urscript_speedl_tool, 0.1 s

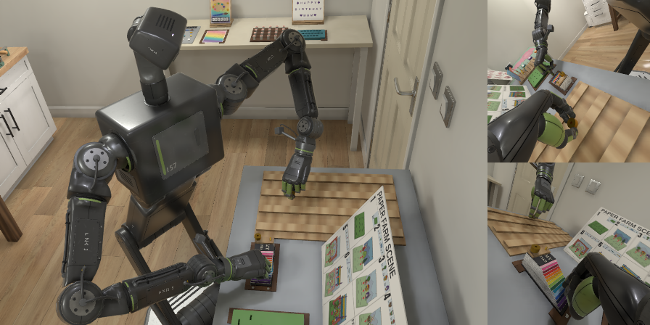R -30 1027 781, 28 92 29, 89 -36 28, 0, tips 21 44 80, 17 48 125, 6 44 74, -10 40 66, -22 38 60. L 88 982 1050, 1 100 0, 51 -1 86, 14, tips 15 -30 124, 23 -60 125, 6 -58 125, -10 -42 56, -22 -42 51. Base. Camera 1069, -5 63 78, 100 7 0

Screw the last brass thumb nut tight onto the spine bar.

speedl(in_tool([0.000, 0.000, 0.000, 0.00, 0.00, 0.00]), a=5) # right
rq_move(255) # right
set_thumb([0.000, 0.000, 0.000]) # right
set_index([0.000, 0.000, 0.000]) # right
set_middle([0.000, 0.000, 0.000]) # right
set_ring([0.000, 0.000, 0.000]) # right
set_little([0.000, 0.000, 0.000]) # right
speedl(in_tool([-0.029, -0.187, -0.023, 0.00, 0.00, 0.00]), a=5) # left
rq_move(255) # left
set_thumb([0.000, 0.000, 0.000]) # left
set_index([0.000, 0.000, 0.000]) # left
set_middle([0.000, 0.000, 0.000]) # left
set_ring([0.000, 0.000, 0.000]) # left
set_little([0.000, 0.000, 0.000]) # left
set_base([0.000, 0.000, 0.00])
